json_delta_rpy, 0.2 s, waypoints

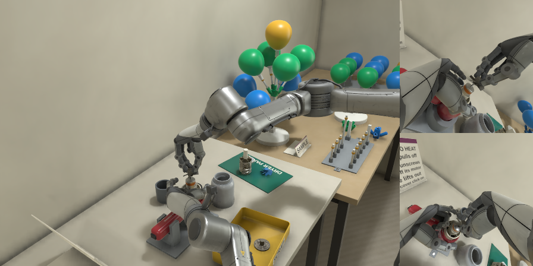R 689 61 192, 0 0 -100, 100 4 0, 6, tips 16 38 134, 25 62 135, 7 58 135, -11 46 61. L 689 64 140, 33 -92 -21, -94 -34 0, 53, tips 11 -3 134, 16 -99 135, 7 -47 80, -11 -44 71. Base. Camera 157 702 735, 54 -70 -46, -80 -59 -4

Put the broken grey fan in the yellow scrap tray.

{"right": {"position": {"x": 0.1, "y": 0.1, "z": -0.1}, "grip": 0.00, "thumb": {"thumb_x": -2.0, "thumb_y": 6.2, "thumb_z": -1.1}, "index": {"index_x": -1.0, "index_y": -6.0, "index_z": -2.0}, "middle": {"middle_x": 0.7, "middle_y": -1.8, "middle_z": -0.3}, "ring": {"ring_x": 0.0, "ring_y": 0.0, "ring_z": -0.1}}, "left": {"position": {"x": 0.3, "y": -0.1, "z": -0.2}, "thumb": {"thumb_x": 0.4, "thumb_y": 0.3, "thumb_z": 0.0}, "index": {"index_x": -0.6, "index_y": 0.1, "index_z": 0.0}, "middle": {"middle_x": 0.0, "middle_y": 0.0, "middle_z": 0.1}, "ring": {"ring_x": 0.0, "ring_y": 0.0, "ring_z": 0.1}}, "base": {"forward": -0.1, "left": 0.0, "turn_left": 0.0}}
